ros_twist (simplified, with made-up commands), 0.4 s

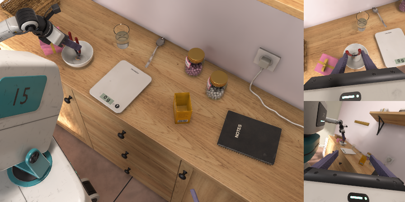R 309 -234 229, 36 93 -7, 91 -33 25, 128. L 407 512 122, 51 9 -86, 17 -98 0, 55. Camera 139 -365 1100, 32 41 -86, 80 -60 1

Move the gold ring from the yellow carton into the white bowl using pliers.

right_twist: {linear: {x: 0.000, y: 0.000, z: 0.000}, angular: {x: 0.00, y: 0.00, z: 0.00}}
right_gripper: {position: 0.128}
left_twist: {linear: {x: -0.001, y: 0.000, z: 0.024}, angular: {x: 0.00, y: 0.00, z: 0.00}}
left_gripper: {position: 0.049}
